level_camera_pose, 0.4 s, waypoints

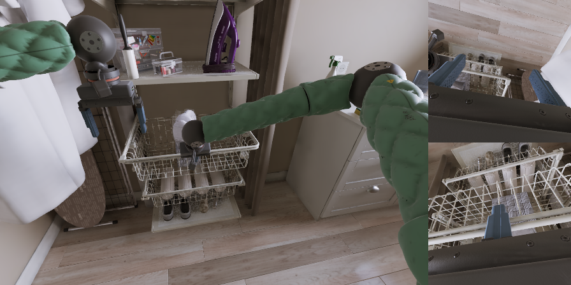R -80 482 626, -9 87 48, -98 0 -19, 0. L -250 238 436, 0 100 0, -98 0 -19, 110. Camera 608, 0 54 84, 100 0 0
R480620406491587548402500481000 L437560359500600500402500481110

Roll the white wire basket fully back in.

R477620426491587549402500481000
